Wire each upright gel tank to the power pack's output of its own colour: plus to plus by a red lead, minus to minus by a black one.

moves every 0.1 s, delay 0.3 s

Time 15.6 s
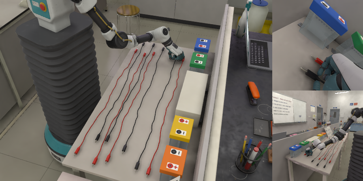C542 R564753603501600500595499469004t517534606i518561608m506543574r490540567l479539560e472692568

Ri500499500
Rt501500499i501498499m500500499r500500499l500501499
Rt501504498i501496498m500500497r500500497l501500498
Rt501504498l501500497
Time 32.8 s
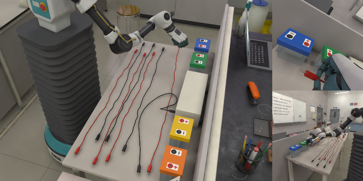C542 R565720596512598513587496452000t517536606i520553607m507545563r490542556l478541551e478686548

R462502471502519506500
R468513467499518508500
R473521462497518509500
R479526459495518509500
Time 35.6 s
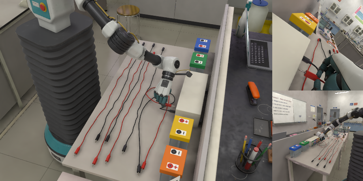C542 R534742489492597475463474411000t517536606i520553607m507545563r490542556l478541551e481656510

hold
hold
R498497502
R498497503
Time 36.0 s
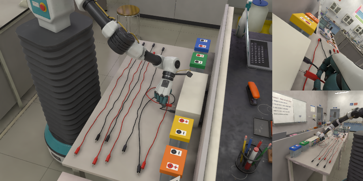C542 R534742488492597476462475411000t517536606i520553607m507545563r490542556l478541551e481656510

hold
hold
hold
hold
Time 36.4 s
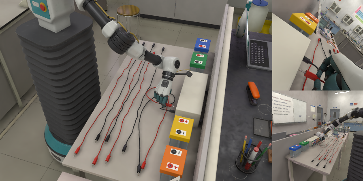C542 R534742489492597476462475411000t517536606i520553607m507545563r490542556l478541551e481656509

R500498500
R501498499
R502498498
R502498498
R503498499
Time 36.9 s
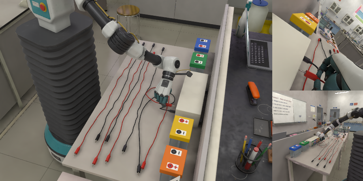C542 R534742489492597476462475411000t517536606i520553607m507545563r490542556l478541551e481656510

R504497499
R504497499
R504497499
R503497500
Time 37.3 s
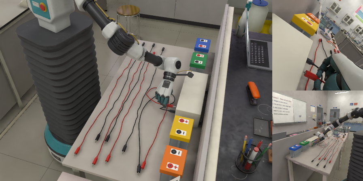C542 R536742488492597476462475411000t517536606i520553607m507545563r490542556l478541551e480658511

R503497500
hold
hold
hold
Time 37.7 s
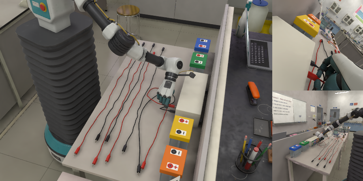C542 R538742487492597476462475411000t517536606i520554607m507545563r490542556l478541551e481660512

R502497501t501508496i501492496m500500501
R505497500t502512494i502489494l500501500
R508496499r500501500
R510496499t503512494i503489493m500500499
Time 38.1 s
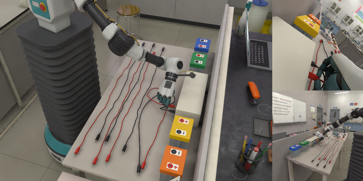C542 R538742487492597476462475411000t517536606i520554607m507545563r490542556l478541551e481661513

R510496499
R511495499i502488493
R512495499
R513495498
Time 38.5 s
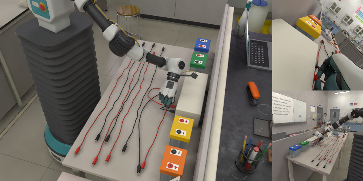C542 R540742486492597476462475411000t516538605i519553607m507545563r490543556l478542551e481664516

hold
R513495499
hold
hold
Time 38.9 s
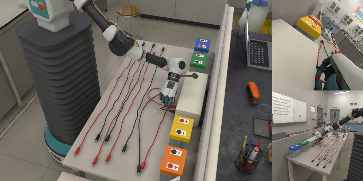C542 R541742486491597476461475411000t515538605i520554609m507545562r490543556l478542551e482667520

R514495499
R515495499
R516494500
R517494500
hold
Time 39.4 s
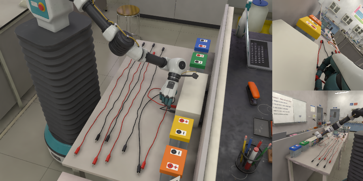C542 R541742486491597476461474412000t515538605i520554609m507545562r490543556l478542551e482668520

R513495500t504511494i502485491
hold
hold
hold
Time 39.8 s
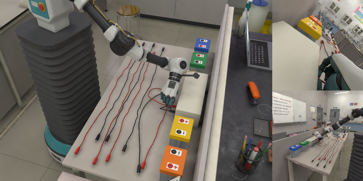C542 R542742486491597476461474412000t515538605i520555609m507545562r490543556l478542551e483668522

R508496500
R503496501
R499497502
R496497502
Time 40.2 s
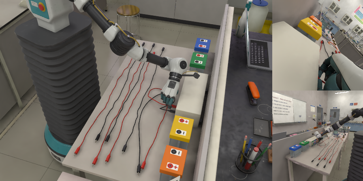C542 R542742486491597476461474412000t514539605i518555609m507545562r490543556l478542551e483668522

R496497503
hold
hold
hold
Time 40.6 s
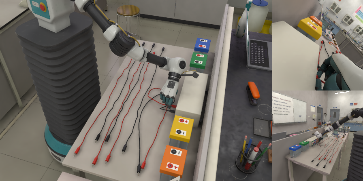C542 R542742487493597475462475411000t516538606i519554609m507545562r490543556l478542551e482665517

R499497501t502510494i502489492m500500501
R500496501t502503499i501498496m500499505r500498504l500499501
R500494501t501495501i499508498m500500508r500496505l500499504
R500492502t500491501i498511499m499501508r500499505l501498505
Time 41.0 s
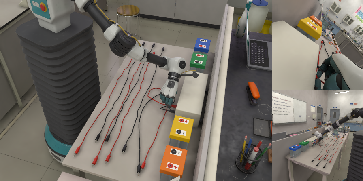C542 R541742487492597476462475411000t517538606i519553609m507545562r490543556l478542551e482664516

R498487505t500490501i498511501m499500506r500500503
R497483510500499501500t501493501i499505501m500499504r500500502
R496482518501496502500t500498500m500500502r500500502l500500502
R496485527503492503500t500501499m500500501r500500502
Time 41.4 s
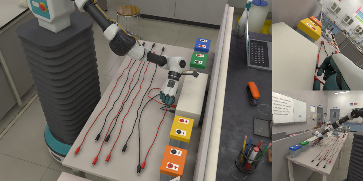C542 R542740487493597476462475411007t517532607i518562607m506544571r490540562l478540555e482663516

R497490537504488504500r500500502l500500502
R499496545505485505500t500501500r500500502l500500502
R501500550506483505500
R503501552506482505500
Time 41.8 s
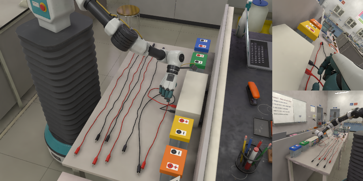C542 R541735495492597477470476408011t517528606i518565608m506544574r490540564l478540558e484653511

R504500554506481504500l501499501
R504500556507480503500
R504498557507480502500
R505496558507481501500
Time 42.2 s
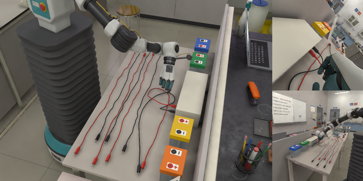C542 R541736514490598482493481402011t517529607i518565608m506544574r490540566l478540559e484655512

R505494558507481499500
R506494559507481498500
R505494559507481498500
R505494559507481498500
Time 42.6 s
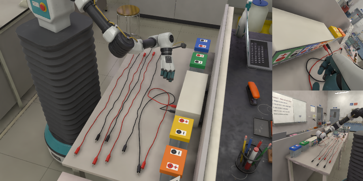C542 R543735537491599489520491402010t517529607i518565608m506544574r490540566l479539560e480667518

R505494559506481497500
R504495559506481497500
R503497560505481497500
R503498559504480498500
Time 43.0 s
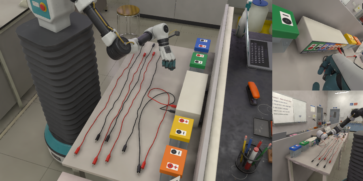C542 R545733560495600496544499410010t517529607i518565608m506544574r490540566l479539560e476679529

R501501559503480498500
R500503559502480498500
R498506558501480498500
R496508558501480499500
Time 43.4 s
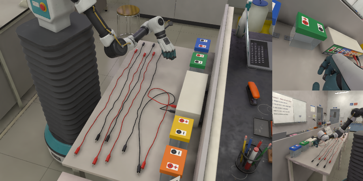C542 R547732583498600502567502425010t517529607i518565608m506544574r490540566l479539560e471690545

R493510556500479499500
R492511555499480499500
R492514547498482499500
R492518540499485500500
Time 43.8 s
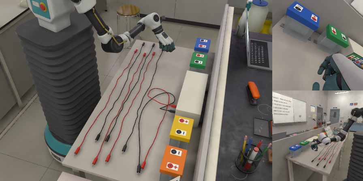C542 R546735607499600503584502446010t517529607i518565608m506544574r490540566l479539560e465696564

R494520527499489500500
R497519517500493499500
R499515507
R500511502
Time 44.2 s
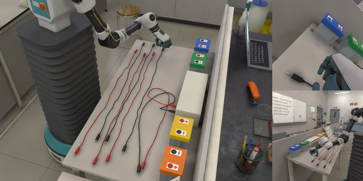C542 R543742625499600500595501468010t517529607i518565608m506544574r490540566l479539560e459697578

R501504499
R500501499500500500500
hold
hold
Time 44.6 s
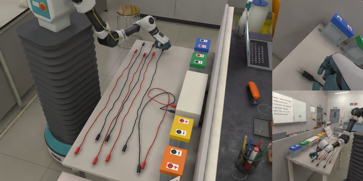C542 R543748627500600500596500472010t517529607i518565608m506544574r490540566l479539560e458697581

hold
hold
hold
R499498499
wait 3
R500504500t500505500i500495500
R500509501
R500511501501500500500i501495500
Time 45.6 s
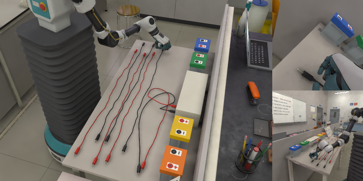C542 R543748627500600500596500472010t517529607i518565608m506544574r490540566l479539560e458697581

R499509501i501495500
R499506500i501495500
R499503500t500502500i500495500
Rt500503500i500495500
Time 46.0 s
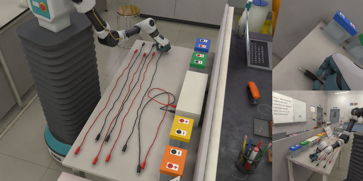C542 R544752627500600500596500472003t517534607i518560608m506544574r490540566l479539560e459696582

Rt500498500i500495500
Rt500500499i500499499
Rt501503498i501498498m500500498r500500498l500501498
Rt501506497i501497498m500500497r500500497l500500497
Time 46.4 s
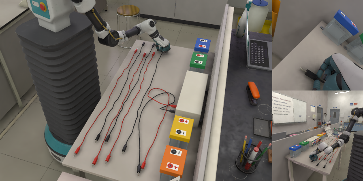C542 R544753627500600501596500472000t517535607i519555608m506544574r490540566l479539560e459696582

Rm500500497l501500497
Ri500496499m500500497r500500497l501500497
Rm500500497r500500497
Rt500504498i500495498m500500497r500500497l500500498
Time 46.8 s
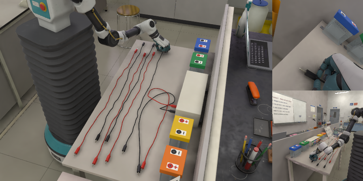C542 R544753627500600501596500472000t518536606i519554607m506544572r490540564l479539558e459696582

Rm500500497r500500497l500500498
Rm500500497l500500498
Rt501505498m500500497r500501497l500501498
hold
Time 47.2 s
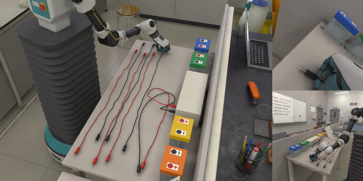C542 R544753627500600501596500472000t518536605i519554607m506544568r491540560l479539555e459696582

R497499500m500501498r499501498l500501499
R498497500
R498492498
R499485495i501495498m500500499r500502499l500501499
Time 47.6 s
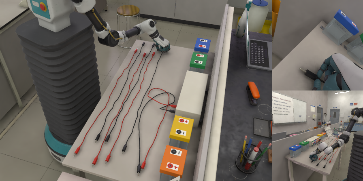C542 R544753627500600501596500472000t518536606i519554607m506544565r491541557l479540552e459696582

R499479488499502500500
R499476479499505500500
R499479468499509500500
R501484457498513500500
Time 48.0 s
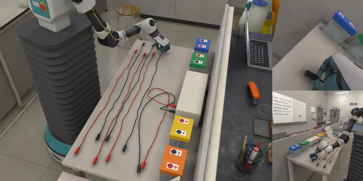C542 R544750626500600501596500472000t518536606i519554607m506545563r490542556l478541551e458697581

R502489449497516500500
R502493446497518499500
R501495444497520499500
R500496443497521499500
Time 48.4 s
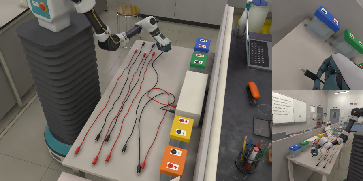C542 R544743613500600498591500459000t518536606i519553607m506545563r490543556l478542551e460698572

R500495444496520498500
R498495444496520498500
R497495445496520498500
R496496444496520498500
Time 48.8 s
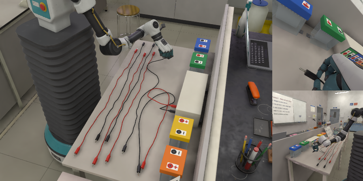C542 R545742590500600495577496436000t518536606i519553607m506545563r490543556l478542551e463696558

R496496445496519498500
R495496445495520498500
R494496447495520498500
R492498448495520499500
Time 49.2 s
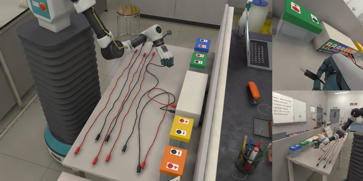C542 R545741568501599490557491418000t518536606i519554607m506545563r490543556l478542551e467692543

R491498448495519499500
R491499448495520499500
R490499449496520498500
R489500451496520498500
